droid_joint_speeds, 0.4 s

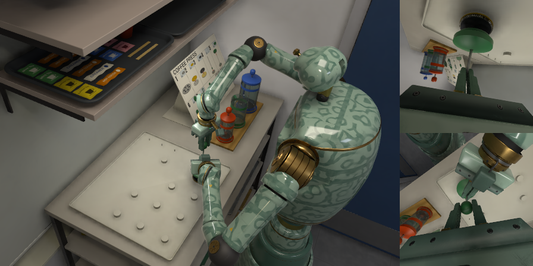R joints 115 -4 -116 89 135 -78 121, 401 67 198, 0 -1 -100, 28 96 -1, 26. L joints 24 48 -53 124 50 -38 13, 404 64 115, 47 -74 -48, 84 54 0, 5. Torso joints 394. Base. Camera 5 1010 1165, 30 -68 -66, -89 -46 6

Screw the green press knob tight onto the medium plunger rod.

[0.20, -0.11, -0.23, 0.00, 0.21, 0.26, 1.10, 0.82, 0.00, 0.00, 0.00, 0.00, 0.00, 0.00, 0.00, 0.99, 0.000, 0.000, 0.000, 0.000]
